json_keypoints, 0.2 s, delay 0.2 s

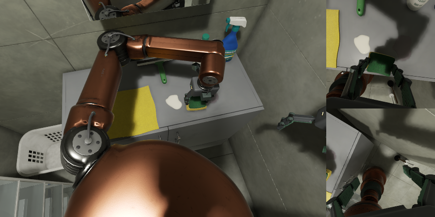R 480 -270 235, 0 0 -100, 0 -100 0, 138. L 499 105 94, 10 6 -99, 62 -78 1, 78. Camera 96 32 820, 36 23 -91, 53 -84 0
{"right": {"points": [480.5, -270.6, 354.8, 480.2, -191.4, 234.9, 480.3, -349.4, 234.7]}, "left": {"points": [487.3, 97.6, 213.6, 529.6, 66.6, 95.1, 468.7, 143.1, 93.7]}}

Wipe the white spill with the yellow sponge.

{"right": {"points": [480.3, -270.5, 354.8, 480.1, -191.5, 234.8, 480.2, -349.5, 234.8]}, "left": {"points": [410.5, 151.9, 186.5, 453.3, 126.1, 67.1, 385.9, 196.1, 67.3]}}
